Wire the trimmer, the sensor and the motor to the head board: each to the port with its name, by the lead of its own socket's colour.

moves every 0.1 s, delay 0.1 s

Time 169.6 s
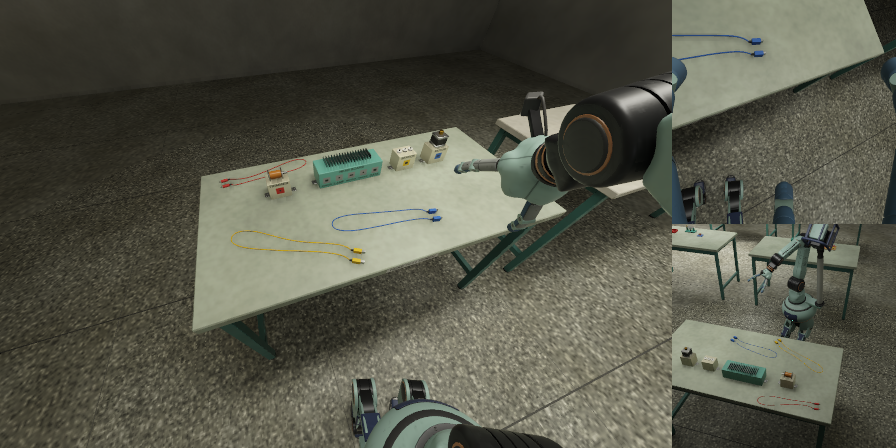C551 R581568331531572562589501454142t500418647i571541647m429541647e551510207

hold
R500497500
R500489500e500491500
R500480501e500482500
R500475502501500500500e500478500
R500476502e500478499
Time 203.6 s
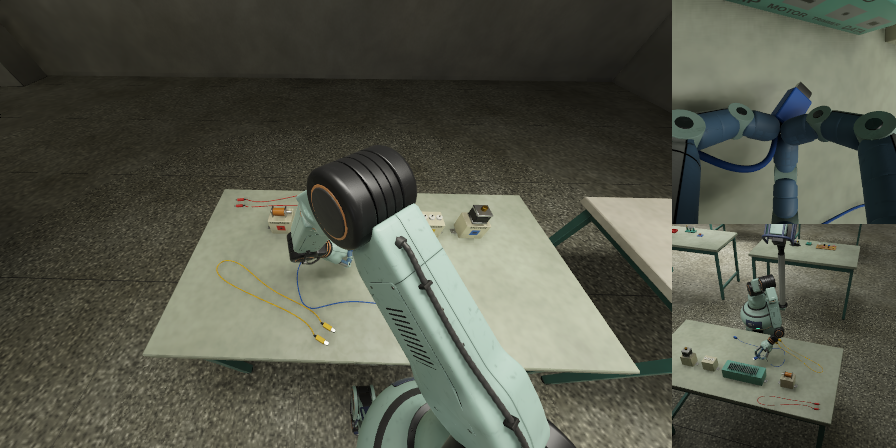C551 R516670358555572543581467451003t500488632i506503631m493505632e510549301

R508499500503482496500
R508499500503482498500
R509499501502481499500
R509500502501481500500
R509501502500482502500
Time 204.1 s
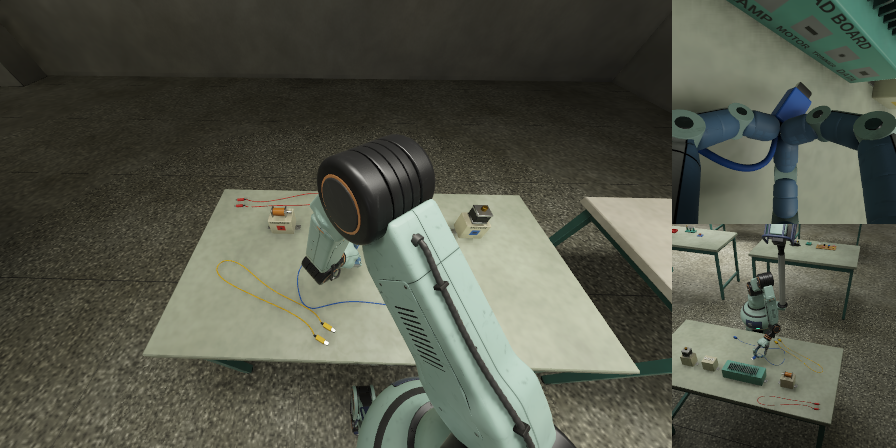C551 R519669359539567563592465481003t500488632i506503631m493505632e513545299

R509501504499483504500
R510501505499484505500
R510502506499485506500
R509503508499486507500
R509505512499488507500
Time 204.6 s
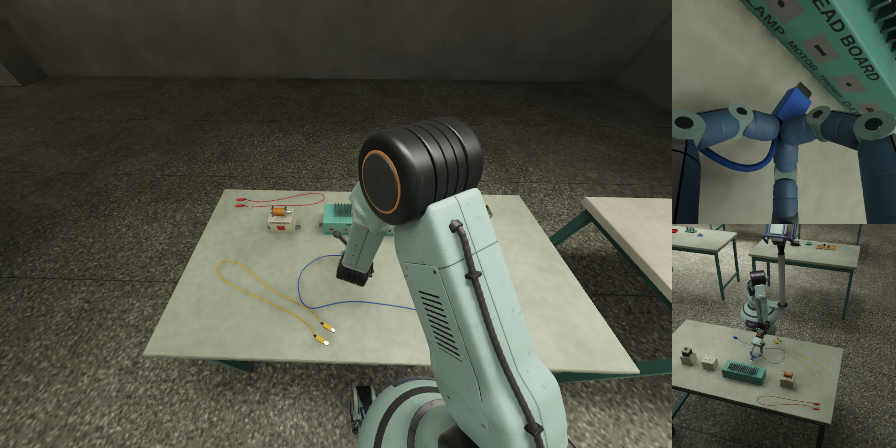C551 R524670362513570570596473510003t500488632i506503631m493505632e524541303

R508506516499490506500
R505507516500493504500t500504498m504496498
R503506513t500503498m503497498
R501503507500499501500
Rt500504498
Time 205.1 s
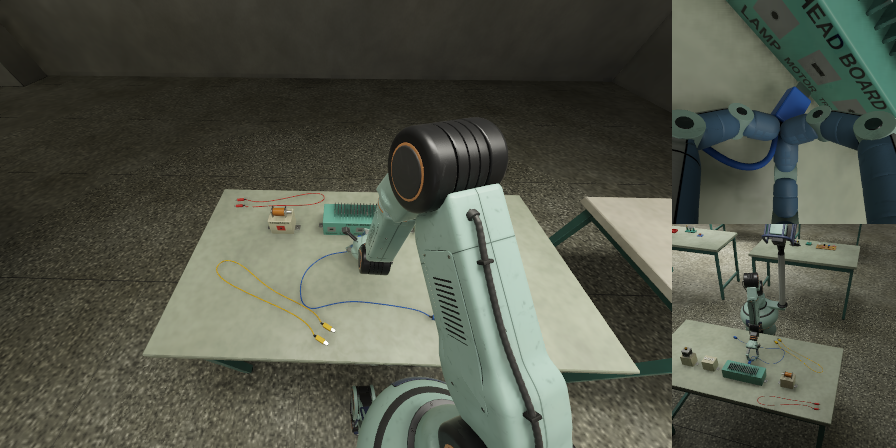C551 R527673369499571571596480522003t500488633i506503631m493505632e534543308

hold
hold
R500501504501502503500
R500501508501504506500
R500502508501504506500
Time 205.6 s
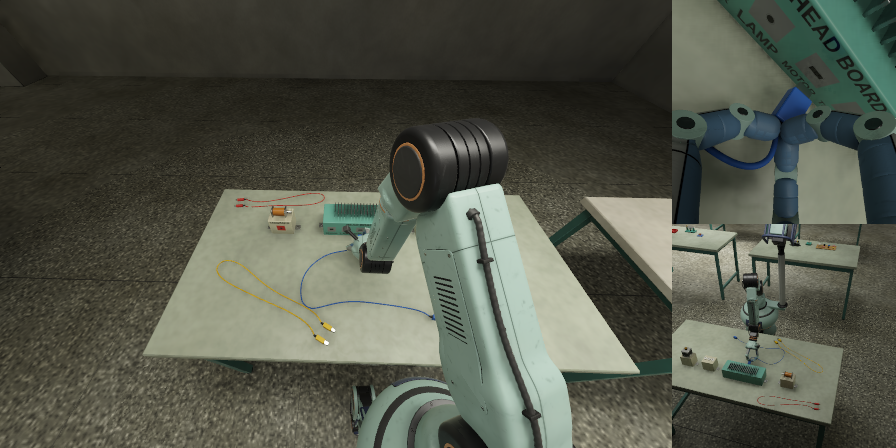C551 R527674370497570571597483520002t500488633i506503631m493506632e535544309

R500501507501503504500
R501500507
R501500508
R500500507
R500500506
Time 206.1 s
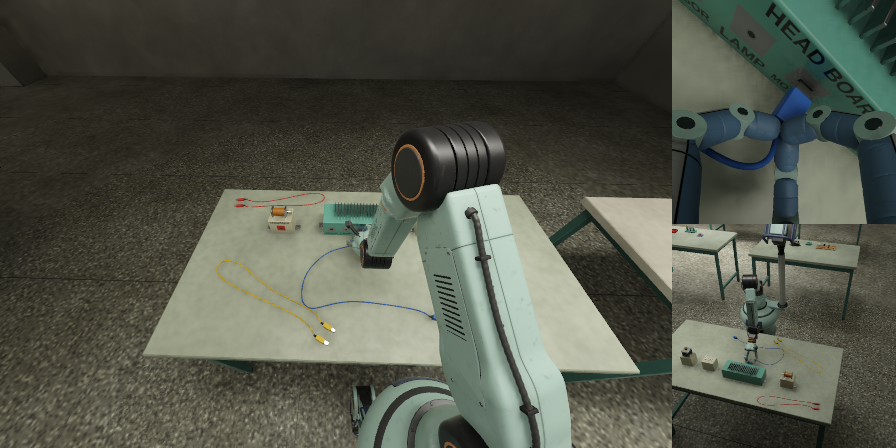C551 R527674375496570572598488516002t500488633i506503631m493506632e536545310

R500499506
R500499506i497499499m505495497
Rt500505497i496499498m506495496
Rt500505497i495498497m507494495
Rt500506497m508494494
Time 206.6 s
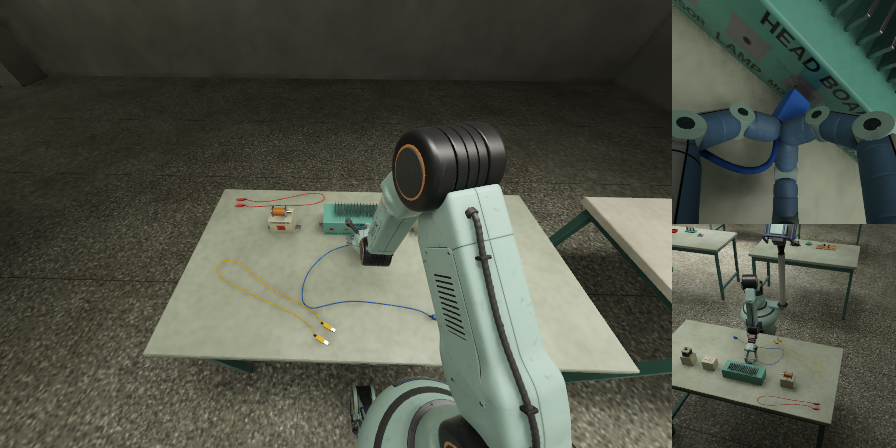C551 R527674376496570571598488517002t500489632i506502630m493506633e536546311

Rt500506496i494498496m509493493
R500501505t500507496
R500501506
R500500508501500499500i494498496
R500501510
R500501511502500499500
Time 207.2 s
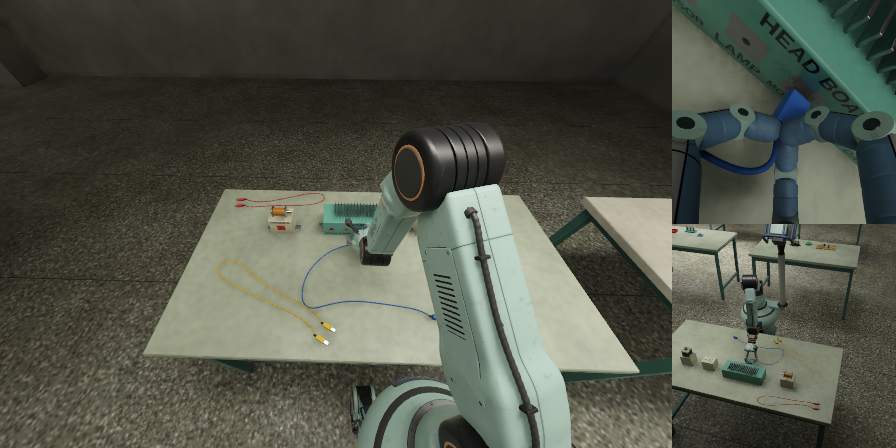C551 R527674377497570572598487517002t500489632i505502630m493506633e536546311

R500501512
R500501513502501499500
R500502511501501499500
hold
hold
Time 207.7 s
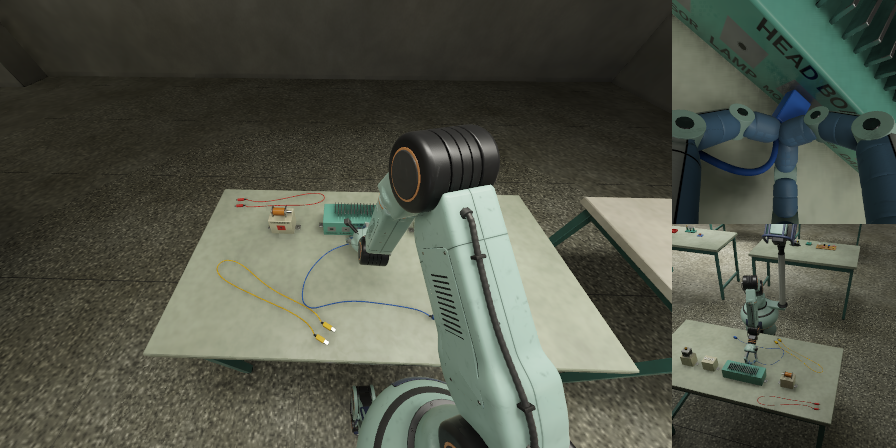C551 R527674378498569573597485516002t500488631i505502629m493506632e535547312

R501500512
R501500513
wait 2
R500500508
R500500503
R500501500
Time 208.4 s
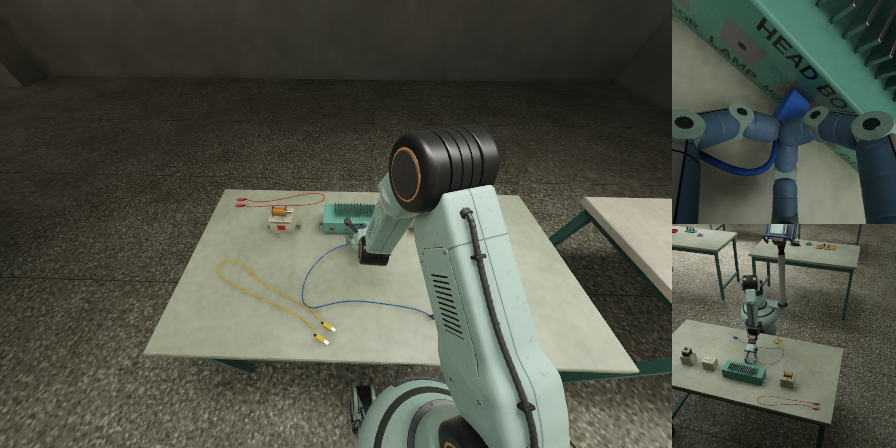C551 R527674378498568573597485516002t500488631i505501629m493506632e535547312

R500501498500500500500
hold
Rt500506497i495498497m508494494
Rt500505497i496499498m507494495
hold
